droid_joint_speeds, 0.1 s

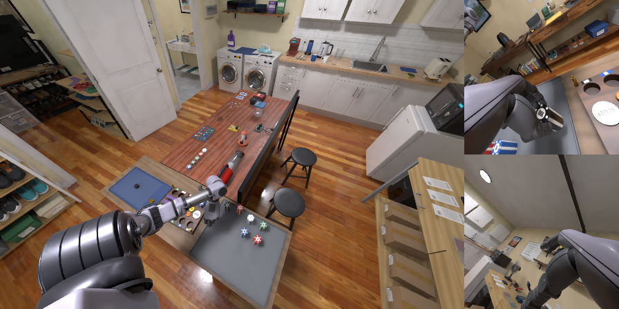R joints -52 32 129 -120 -32 141, 317 -250 429, 88 0 -47, 47 0 88, 96, tips 15 -12 123, 26 105 124, 5 106 125, -16 106 122, -40 102 103. L joints -7 30 90 59 -107 -127, 256 397 121, 0 1 -100, 64 77 1, 32, tips 14 -23 124, 22 -69 125, 5 -69 125, -12 -42 56, -28 -40 51. Torso joints 787. Base. Head 59 48. Camera 200 68 998, 34 57 -75, 86 -51 0

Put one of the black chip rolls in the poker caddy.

[0.00, 0.01, 0.00, 0.01, -0.01, 0.00, 0.00, 0.000, 0.000, 0.000, 0.000, 0.000, 0.000, 0.000, 0.000, 0.000, 0.000, 0.000, 0.000, 0.000, 0.000, 0.000, -0.73, 0.49, 0.50, 0.21, 0.15, -0.51, 0.83, 0.000, 0.000, 0.000, 0.000, 0.000, 0.000, 0.000, 0.000, 0.000, 0.000, 0.000, 0.000, 0.000, 0.000, 0.000, 0.000, 0.000, 0.000, 0.00, 0.00, 0.00]
